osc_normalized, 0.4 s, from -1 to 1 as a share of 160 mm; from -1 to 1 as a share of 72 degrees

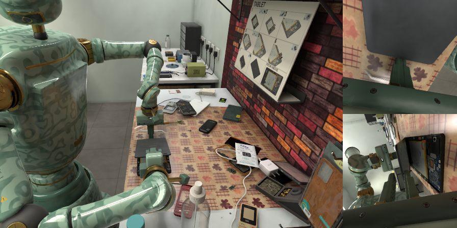R 477 -75 82, -25 95 -21, 7 -19 -98, 18. L 422 127 12, 1 0 -100, -97 -26 -1, 0. Base. Camera 606 -630 553, -11 87 -48, 99 13 1

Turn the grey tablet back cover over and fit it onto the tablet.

[0.015, -0.048, -0.158, -0.163, -0.042, 0.000, 0.67, 0.000, 0.000, 0.000, 0.000, 0.000, 0.000, 1.00, 0.000, 0.000, 0.000]
